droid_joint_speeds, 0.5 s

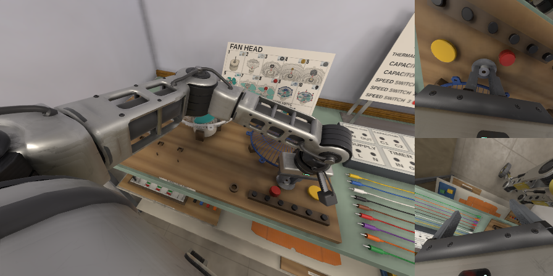R joints 77 111 -50 140 -65 104 -15, 206 -365 258, 0 0 -100, -76 65 0, 110. L joints 80 4 -99 84 -109 82 -74, 434 -41 43, 16 7 -99, -38 92 0, 22. Torso joints 424. Base. Head 32 47. Camera 108 42 477, 58 36 -73, 53 -85 0

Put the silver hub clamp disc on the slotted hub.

[0.00, -0.01, 0.01, 0.00, 0.01, 0.01, 0.01, 0.00, 0.26, 0.20, 0.27, 0.33, 0.23, 0.31, 0.03, 1.00, -0.002, 0.000, 0.000, 0.000, 0.00, 0.00]
